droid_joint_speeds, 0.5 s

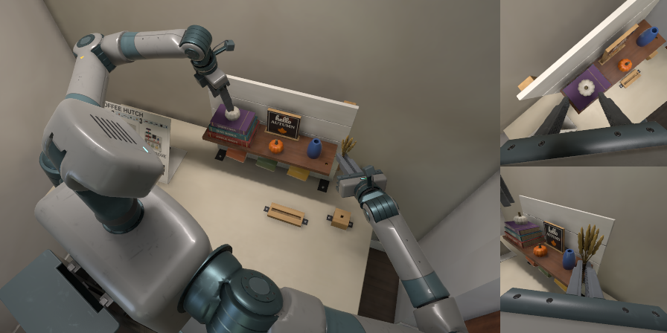R joints 48 59 -64 117 53 -22 15, 651 -164 357, 62 69 -37, 74 -67 0, 8. L joints 83 52 -70 123 81 -97 53, 563 256 431, 24 -3 -97, -25 -97 -3, 72. Torso joints 848. Base. Camera 9 -317 1200, 43 36 -83, 62 -79 -2

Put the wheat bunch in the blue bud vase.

[0.19, -0.39, 0.15, 0.09, -0.20, -0.55, 0.33, 0.96, -0.11, 0.29, 0.06, 0.01, -0.01, 0.14, -0.16, 0.44, 0.000, 0.000, 0.000, 0.000]
